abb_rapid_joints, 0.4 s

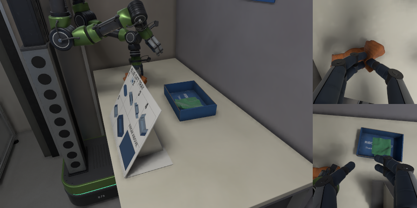R joints 15 -12 123 44 -99 66, 463 -224 296, 50 0 -87, 16 -98 9, 42, tips 0 -30 145, 12 29 147, -12 29 146. L joints -45 7 76 15 -74 109, 399 -63 106, 20 33 -92, -34 -86 -38, 0, tips 0 10 145, 12 -4 146, -12 -4 146. Torso joints 842. Base. Camera 156 -1223 625, 24 81 -53, 95 -30 -4
T_ROB_R: MoveAbsJ [14.6,-12.3,123.3,43.9,-98.8,66.3], vmax, fine, tool0;
T_ROB_R: g_MoveTo 42.2;
T_ROB_R: Set_thumb [0.0,-30.5,145.3];
T_ROB_R: Set_index [11.5,28.7,146.6];
T_ROB_R: Set_middle [-11.5,29.0,146.5];
T_ROB_L: MoveAbsJ [-44.9,7.1,76.3,15.5,-73.9,108.6], vmax, fine, tool0;
T_ROB_L: g_MoveTo 0.0;
T_ROB_L: Set_thumb [0.0,10.3,144.8];
T_ROB_L: Set_index [11.5,-4.3,146.1];
T_ROB_L: Set_middle [-11.5,-4.5,146.4];
Set_torso [841.7];
Set_base [0.0,0.0,0.0];

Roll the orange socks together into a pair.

T_ROB_R: g_MoveTo 42.9;
T_ROB_R: Set_thumb [0.0,-30.7,145.6];
T_ROB_R: Set_index [11.5,28.8,146.7];
T_ROB_R: Set_middle [-11.5,29.8,146.9];
T_ROB_L: MoveAbsJ [-46.8,14.9,58.7,20.0,-68.0,103.4], vmax, fine, tool0;
T_ROB_L: Set_thumb [0.0,-3.8,138.3];
T_ROB_L: Set_index [11.5,6.5,141.2];
T_ROB_L: Set_middle [-11.5,6.1,140.8];
Set_base [0.0,-0.1,0.0];
